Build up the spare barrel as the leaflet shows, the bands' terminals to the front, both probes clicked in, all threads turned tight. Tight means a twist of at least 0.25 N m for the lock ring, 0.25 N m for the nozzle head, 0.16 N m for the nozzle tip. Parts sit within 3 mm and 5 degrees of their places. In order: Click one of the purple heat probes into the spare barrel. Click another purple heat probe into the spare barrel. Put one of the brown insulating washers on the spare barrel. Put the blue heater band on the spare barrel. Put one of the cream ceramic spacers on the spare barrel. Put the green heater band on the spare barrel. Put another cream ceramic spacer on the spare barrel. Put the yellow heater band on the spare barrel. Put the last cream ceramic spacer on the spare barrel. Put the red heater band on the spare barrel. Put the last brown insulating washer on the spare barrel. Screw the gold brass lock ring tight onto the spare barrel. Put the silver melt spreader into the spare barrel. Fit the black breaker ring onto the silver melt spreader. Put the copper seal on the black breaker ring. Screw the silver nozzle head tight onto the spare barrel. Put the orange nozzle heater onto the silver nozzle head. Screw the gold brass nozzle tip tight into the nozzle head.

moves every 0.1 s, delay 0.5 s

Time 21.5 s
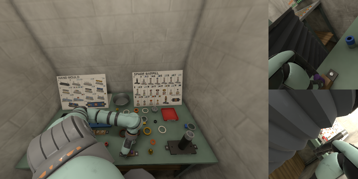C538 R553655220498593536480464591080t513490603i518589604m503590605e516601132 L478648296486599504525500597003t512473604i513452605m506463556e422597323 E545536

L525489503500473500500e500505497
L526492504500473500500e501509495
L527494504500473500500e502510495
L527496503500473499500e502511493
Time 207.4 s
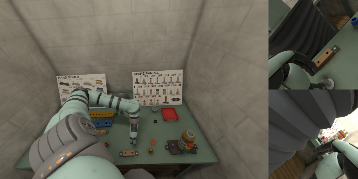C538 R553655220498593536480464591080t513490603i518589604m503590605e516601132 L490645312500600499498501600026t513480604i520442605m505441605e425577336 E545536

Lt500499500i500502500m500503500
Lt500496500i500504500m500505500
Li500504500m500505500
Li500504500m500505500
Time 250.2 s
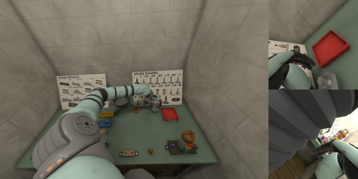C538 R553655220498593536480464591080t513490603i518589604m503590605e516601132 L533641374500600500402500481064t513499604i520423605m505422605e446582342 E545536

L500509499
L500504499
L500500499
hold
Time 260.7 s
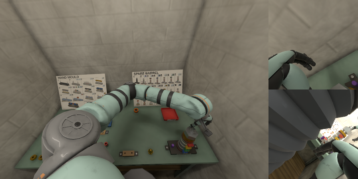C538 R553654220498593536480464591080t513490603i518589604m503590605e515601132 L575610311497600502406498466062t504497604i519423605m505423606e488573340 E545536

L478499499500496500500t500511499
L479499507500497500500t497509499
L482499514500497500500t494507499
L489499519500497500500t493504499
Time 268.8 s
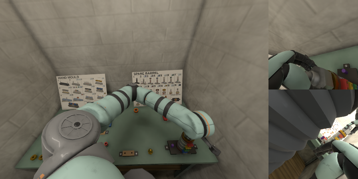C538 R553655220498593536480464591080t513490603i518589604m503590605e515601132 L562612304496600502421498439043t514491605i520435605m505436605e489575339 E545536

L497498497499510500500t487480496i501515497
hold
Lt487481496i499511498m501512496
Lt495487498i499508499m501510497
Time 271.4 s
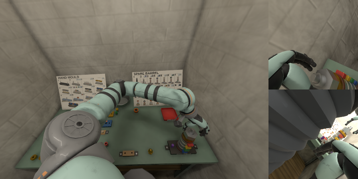C538 R553655220498593536480464591080t513490603i518589604m503590605e515601132 L561604304500600504405499530054t513494605i520427605m506427605e476572345 E545536

L465508538500502501500
L466511537500502501500
L466513536500503501500
L466515535
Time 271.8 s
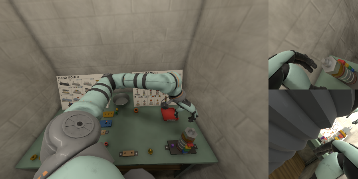C538 R553655220498593536480464591080t513490603i518589604m503590605e516601132 L549594316501600503406500533044t513488604i520431605m505431605e462564348 E545536

L466518535500502501500
L467520535499503501500
L468522534
L470523533500502500500
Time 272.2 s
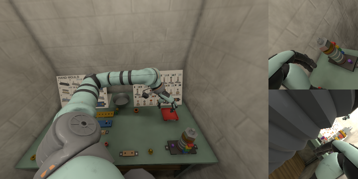C538 R553655220498593536480464591080t513490603i518589604m503590605e516601132 L534599333501600502407500537050t513491604i520430605m505429605e443562346 E545536

L471525532500503500500
L471527531500503501500
L472530529501502501500
L475533527501502501500
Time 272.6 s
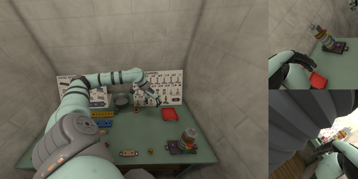C538 R553655220498593536480464591080t513490603i518589604m503590605e516601132 L519607349501600501409500541050t513492604i520429605m505429605e429562342 E545536

L478537524500502501500
L482539520500502501500
L489537512501502501500
L495530505501502501500
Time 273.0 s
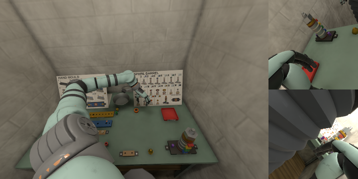C538 R553655220498593536480464591080t513490603i518589604m503590605e516601132 L505620363501600500410501544050t513492604i520429605m505429605e424565339 E545536

L498516501
hold
L501499499
hold
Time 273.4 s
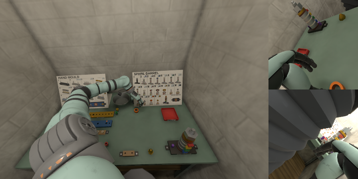C538 R553655220498593536480464591080t513490603i518589604m503590605e516601132 L496637373501600499412501547050t513492604i520429605m505429605e426575337 E545536

L501498499
hold
hold
L501498499
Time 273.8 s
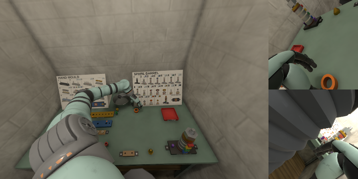C538 R553655220498593536480464591080t513490603i518589604m503590605e516601132 L494643374500600500412500548050t513492604i520429605m505429605e429580337 E545536

L502498499
hold
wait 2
L500506498
L500514498
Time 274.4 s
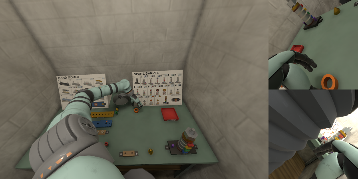C538 R553655220498593536480464591080t513490603i518589604m503590605e516601132 L495643374500600500412500548050t513492604i520429605m505429605e429580337 E545536

L500518499
L500518499
L500514499
L501509499
hold
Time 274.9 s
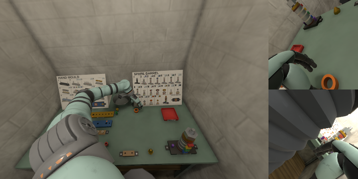C538 R553655220498593536480464591080t513490603i518589604m503590605e516601132 L495645374500600500412500548050t513492604i520429605m505429605e429581337 E545536

hold
hold
Lt500494500i500505500m500505500
hold
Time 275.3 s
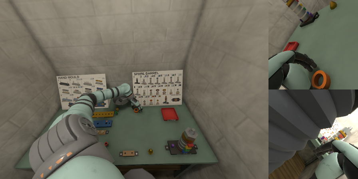C538 R553655220498593536480464591080t513490603i518589604m503590605e516601132 L495653373500600500412500548050t513492604i520429605m505429605e432585335 E545536

Li500505500
Lt500496500i500505500m500505500
Lt500496500i500505500
Li500505500m500504500
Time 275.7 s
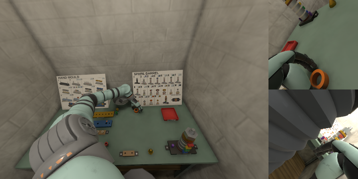C538 R553655220498593536480464591080t513490603i518589604m503590605e516601132 L495654374500600500412500548050t513492604i520429605m505429605e432586335 E545536

Lt499496500i500505500m500504500
Lt499501500i500501500m500504500
Lt500499500i500501500m500500501
Lt501494499i500503499m500501499
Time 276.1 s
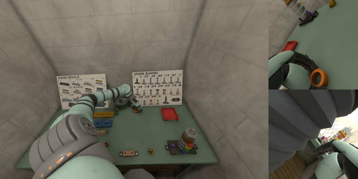C538 R553655220498593536480464591080t513490603i518589604m503590605e516601132 L495654374500600500412500548038t513486604i520436605m505436605e432586335 E545536

L500499500t501489498i499505499m500503499
Lt501488498i499505499
Li499506499m500505499
Lt501489498
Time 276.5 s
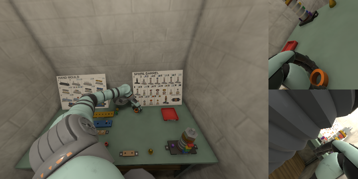C538 R553655220498593536480464591080t513490603i518589604m503590605e516601132 L495654374500600500412500548033t513484604i520440605m505438605e432586335 E545536

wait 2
L501485498
L502470497
L507459492
L514453485500501500500
L520453478499502500500
L524457473499502500500
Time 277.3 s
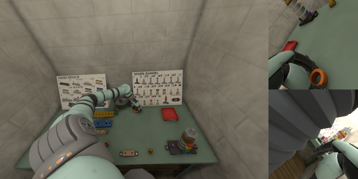C538 R553655220498593536480464591080t513490603i518589604m503590605e516601132 L495654374500600500412500548032t513483604i520440605m505439605e433586335 E545536

L527462470499502500500
L530465469499503499500
L531467467499503499500
L532469466500503500500
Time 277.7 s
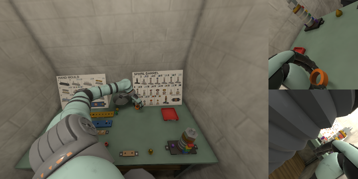C538 R553655220498593536480464591080t513490603i518589604m503590605e516601132 L498638370500600501413500549032t513483604i520440605m505439605e427577337 E545536

L533471465500503500500
L534473464499504499500
L534475463499504499500
L534477463500504500500
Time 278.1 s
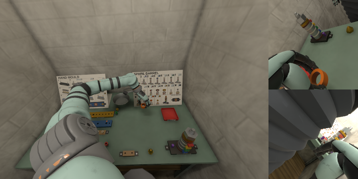C538 R553655220498593536480464591080t513490603i518589604m503590605e516601132 L510621358500600500414500552032t513483604i520440605m505439605e428570339 E545536

L535478463500504500500
L535479462499504499500
L535482461499505499500
L535484461500505499500
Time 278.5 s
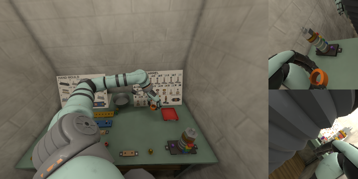C538 R553655220498593536480464591080t513490603i518589604m503590605e516601132 L524609343500600500417500556032t513483604i520440605m505439605e436568343 E545536

L536487461500505499500
L535491462500505499500
L528500469500504500500
L519507478499503500500
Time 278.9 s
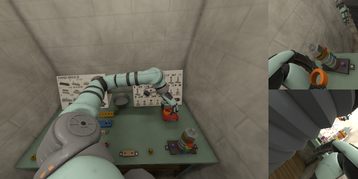C538 R553655220498593536480464591080t513490603i518589604m503590605e516601132 L540600327500600500420500561032t513483604i520440605m505439605e452567347 E545536

L509505489499502499500
L502500497
hold
hold
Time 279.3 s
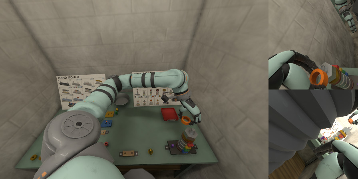C538 R553655220498593536480464591080t513490603i518589604m503590605e515601132 L556595310500600500426500567032t513483604i520440605m505439605e472566347 E545536

hold
hold
L499499499
L498499500
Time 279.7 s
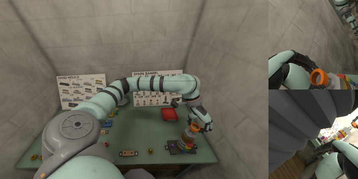C538 R553655220498593536480464591080t513490603i518589604m503590605e515601132 L561597304500600500428500569032t513483604i520440605m505439605e479568345 E545536

hold
hold
hold
L499505498
L499512498
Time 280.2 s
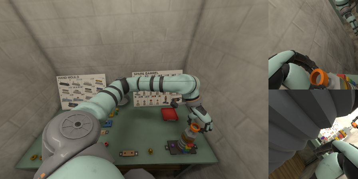C538 R553655220498593536480464591080t513490603i518589604m503590605e515601132 L561597304500600500428500569032t513483604i520440605m505439605e479568345 E545536

L499513499
L499512499
L499512499
L499511500
L499507499
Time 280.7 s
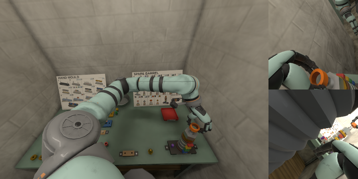C538 R553655220498593536480464591080t513490603i518589604m503590605e515601132 L561599304500600500428500569032t513483604i520440605m505439605e479569345 E545536

hold
hold
hold
Lt500495499i500503499m500503499
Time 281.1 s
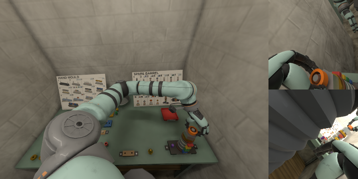C538 R553655220498593536480464591080t513490603i518589604m503590605e515601132 L561605304500600499428500569032t513483604i520440605m505439605e478573344 E545536

Lt500499500i500500501m500501500
Lt500501500i500499500m500499500
Lt500501500i500498500m500498500
Lt500502500i500498500m500497500
Lt500503500i500497500m500497500
Lt500506500i500493500m500494500
Lt500504500
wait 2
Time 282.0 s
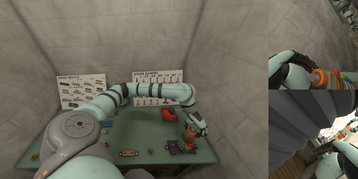C538 R553655220498593536480464591080t513490603i518589604m503590605e515601132 L561607304500600500428500569035t513485604i520438605m505437605e478574344 E545536

hold
hold
L499486500t500497500i500501500m500501500
L498473500t500492500i500503500m500503500
L493464499t500498500i500501500m500501500
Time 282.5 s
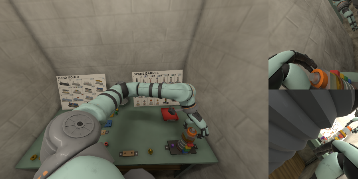C538 R553655220498593536480464591080t513490603i518589604m503590605e515601132 L561607304500600500428500569047t513490604i520431606m505431605e478574344 E545536

L484461498500501500500t500501500i500501500m500501500
L470477496
L458498495500501500500
L454514495
L457525495499502501500
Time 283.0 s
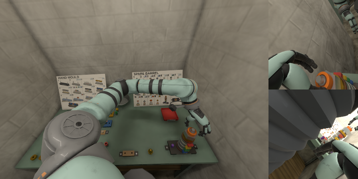C538 R553655220498593536480464591080t513490603i518589604m503590605e515601132 L560600304500600500428500569041t513486604i520432606m505432605e478571345 E545536

L461532495
L465535495500501501500
L468537495500502500500e464521490
L470539496e467522487
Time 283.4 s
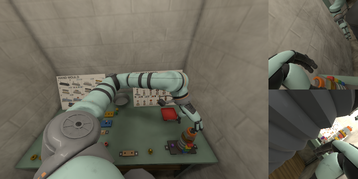C538 R553655220498593536480464591080t513490603i518589604m503590605e515601132 L546593302501600500429501570043t513488604i520433606m505433605e468564348 E545536

L473541497500501501500
L477542497
L481544497500501501500
L486544498501502500500
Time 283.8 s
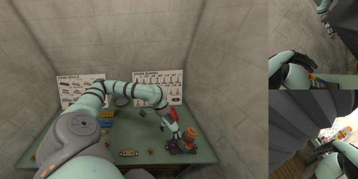C538 R553655220498593536480464591080t513490603i518589604m503590605e516601132 L530608300501600500430501571043t513488604i520433606m505433605e450570346 E545536

L491538499
L495529499
L499515499
L500504499
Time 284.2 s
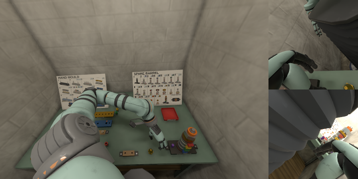C538 R553655220498593536480464591080t513490603i518589604m503590605e516601132 L519627299500600499431501573043t513488604i520433606m505433605e437580340 E545536

hold
hold
hold
hold
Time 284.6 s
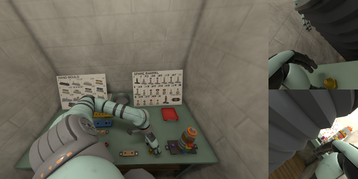C538 R553655220498593536480464591080t513490603i518589604m503590605e516601132 L515643299501600500432500574043t513488604i520433606m505433605e432588334 E545536

L501498500
hold
L501499500
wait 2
L500507499499501501500
L500515499
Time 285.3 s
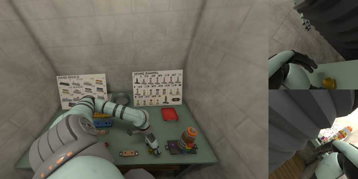C538 R553655220498593536480464591080t513490603i518589604m503590605e516601132 L515643299501600500432500574043t513488604i520433606m505433605e432588334 E545536

L500519500
L500519500e500513491
L499515499
L500509499
L500504500
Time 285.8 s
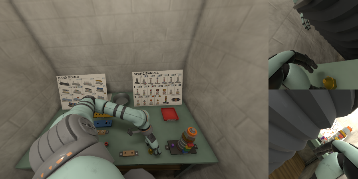C538 R553655220498593536480464591080t513490603i518589604m503590605e516601132 L515645298500600500433500574043t513488604i520433606m505433605e432589334 E545536

hold
hold
Lt500497500i500503500m500503500
Lt500495500i500505500m500505500
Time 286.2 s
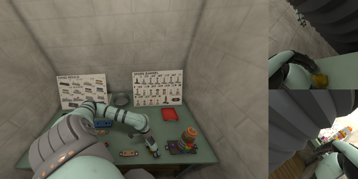C538 R553655220498593536480464591080t513490603i518589604m503590605e516601132 L515653298500600499433500574043t513488604i520433606m505433605e432594331 E545536

Li500505500m500505500
Lt500496500i500506500m500505500
Lt500496500i500506500m500505500
Lt500496500i500506500m500505500
Lt500496500i500506500m500505500
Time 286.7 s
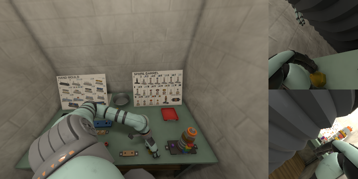C538 R553655220498593536480464591080t513490603i518589604m503590605e516601132 L515655299500600499433500574041t513487604i520434606m505434605e433595330 E545536

Lt500501500i500506500m500505500
Li500501500m500505500
Lt500496499i499503499m500501499
Lt501488498i499504499m500501499
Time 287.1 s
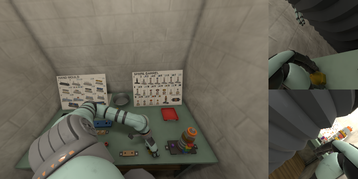C538 R553655220498593536480464591080t513490603i518589604m503590605e516601132 L515655299500600499433500574029t513482604i520441606m505440605e433595330 E545536

Lt501483496i499506498m500503498
Li499507498m500505498
Li499508498m499507498
hold
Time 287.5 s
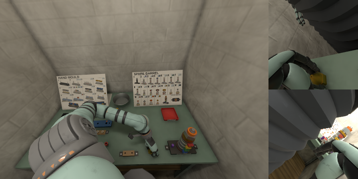C538 R553655220498593536480464591080t513490603i518589604m503590605e516601132 L515654299500600499433500574026t513483605i520445606m505445606e432595330 E545536

hold
L501485500t502486497
L502469500
L507455501500497500500
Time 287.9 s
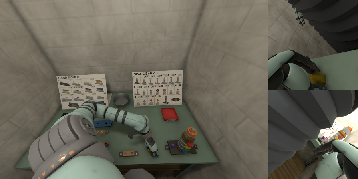C538 R553655220498593536480464591080t513490603i518589604m503590605e516601132 L515655299500600499433500574023t512480604i520445606m506444605e433595330 E545536

L514445502500493500500
L522443502500490501500
L529444503500487501500
L534447503500483500500e532484515
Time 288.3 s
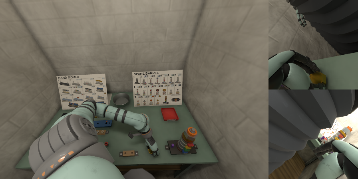C538 R553655220498593536480464591080t513490603i518589604m503590605e516601132 L516650299500600500433500574023t513480604i520445606m505444605e433594331 E545536

L539450504499481500500
L543454504499478500500
L546457504500476499500
L549463505501474499500
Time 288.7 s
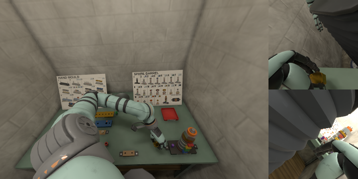C538 R553655220498593536480464591080t513490603i518589604m503590605e516601132 L523627300499600500425499566023t513480604i520445606m505445605e437583339 E545536

L549471505500473500500
L540487504500477499500
L528501502501483499500
L514504501501490499500
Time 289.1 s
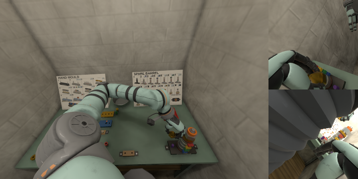C538 R553655220498593536480464591080t513490603i518589604m503590605e516601132 L541606302499600499408499539023t513480604i520445606m505445605e454575345 E545536

hold
hold
hold
hold
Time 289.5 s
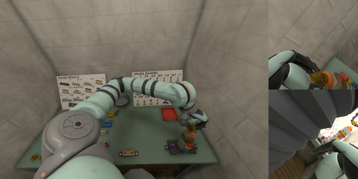C538 R553655220498593536480464591080t513490603i518589604m503590605e515601132 L560597304499600499400499504023t513480604i520445606m505445605e475567346 E545536

Lt500486497
L499499499
hold
L499499500
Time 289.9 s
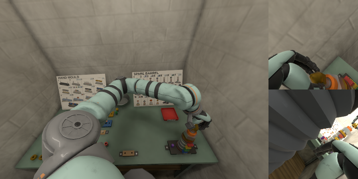C538 R553655220498593536480464591080t513490603i518589604m503590605e516601132 L562598304500600500400500499023t513480604i520445606m505445605e479568345 E545536

hold
hold
hold
L499502499499500500500
L498506498
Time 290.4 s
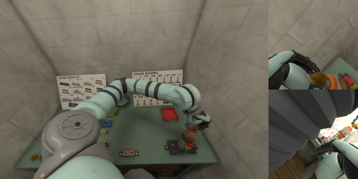C538 R553655220498593536480464591080t513490603i518589604m503590605e515601132 L562598304500600500400500499023t512480604i520445606m505444605e479568345 E545536

L498507499
L499507499
L499504499
hold
hold
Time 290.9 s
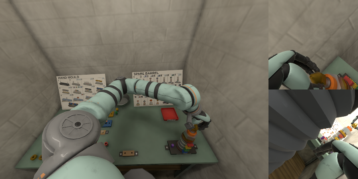C538 R553655220498593536480464591080t513490603i518589604m503590605e515601132 L562599304500600499400500499023t512480605i520445606m505444605e478569345 E545536

Lt501493499i500504499m500503499
Lt501500500i500500501m500501500
Lt500501500i500499500m500499500
Lt500501500i500498500m500498500
